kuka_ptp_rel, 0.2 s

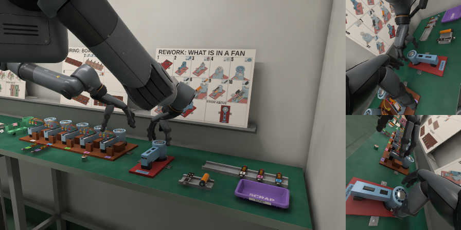R joints 41 7 -56 71 68 -65 -57, 470 134 91, 0 0 -100, -31 95 0, 73, tips 17 2 123, 28 92 124, 6 92 125, -13 40 67. L joints -28 55 -44 138 -22 -61 71, 317 190 149, 2 -1 -100, -100 -5 -2, 96, tips 17 13 122, 29 -106 123, 6 -107 125, -18 -107 121. Torso joints 802. Base. Camera 68 -716 418, 46 86 -23, 88 -47 2

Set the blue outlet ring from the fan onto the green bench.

R: PTP_REL {A1 -0.04, A2 -0.46, A3 -0.14, A4 -1.29, A5 0.14, A6 0.57, A7 -0.87}
R: GRIP(72.7)
L: PTP_REL {A1 -0.02, A2 -0.01, A3 -0.02, A4 0.02, A5 -0.06, A6 -0.02, A7 0.01}
